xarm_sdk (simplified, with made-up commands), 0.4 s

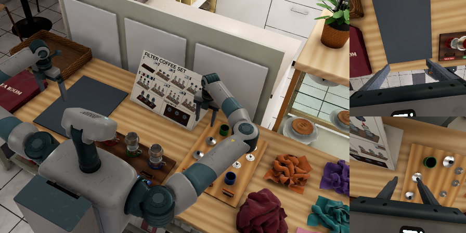R 712 -147 129, -1 0 -100, 1 -100 0, 70. L 422 543 235, 0 0 -100, 0 -100 0, 128. Base. Camera -389 -498 1381, 62 29 -73, 46 -89 3
right.set_servo_cartesian([711.9, -147.1, 129.0, -180.0, 0.5, 0.5])
right.set_gripper_position(463)
left.set_servo_cartesian([422.2, 543.3, 234.9, 179.9, 0.1, 0.1])
left.set_gripper_position(850)
base.move(0.0, 0.0, 0.0)

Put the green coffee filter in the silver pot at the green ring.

right.set_servo_cartesian([775.5, -226.5, 93.5, -180.2, 0.1, 0.4])
left.set_servo_cartesian([422.5, 543.1, 235.6, 179.9, 0.1, 0.1])
base.move(0.0, 0.1, 0.0)
